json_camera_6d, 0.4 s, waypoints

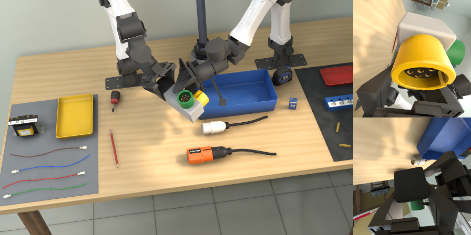R -32 -90 1528, 64 70 32, 67 -71 21, 56. L 8 -67 1501, -88 47 -3, -23 -49 -84, 75. Camera 1250, -6 -66 -75
{"right": {"position": [-0.032, -0.090, 1.528], "rotation": [-0.371, -0.078, 0.925, 0.674, -0.708, 0.210], "gripper": 0.056}, "left": {"position": [0.008, -0.067, 1.501], "rotation": [0.411, 0.732, -0.543, -0.231, -0.492, -0.839], "gripper": 0.075}}

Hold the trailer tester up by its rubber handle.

{"right": {"position": [-0.041, -0.085, 1.528], "rotation": [-0.391, -0.068, 0.918, 0.674, -0.700, 0.236], "gripper": 0.046}, "left": {"position": [0.043, -0.093, 1.505], "rotation": [0.473, 0.743, -0.473, -0.241, -0.407, -0.881], "gripper": 0.075}}
